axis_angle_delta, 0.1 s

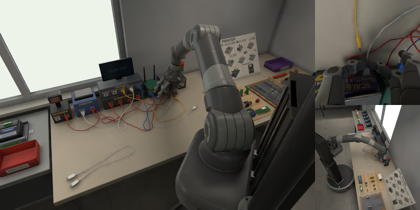R 482 -557 35, 14 12 -98, 62 76 18, 0, tips 0 -14 159, 30 95 176, 0 8 162, -30 95 176. Base. Camera 54 460 816, 35 -69 -63, -90 -44 -2

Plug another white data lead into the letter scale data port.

position: -0.2 0.0 0.0; rotation: 0.23 0.16 -0.96 1.1; thumb: 0.0 0.2 -0.2; index: 0.0 1.2 -0.7; middle: 0.0 -0.2 -0.4; ring: 0.0 1.2 -0.7
base: 0.0 0.0 0.0
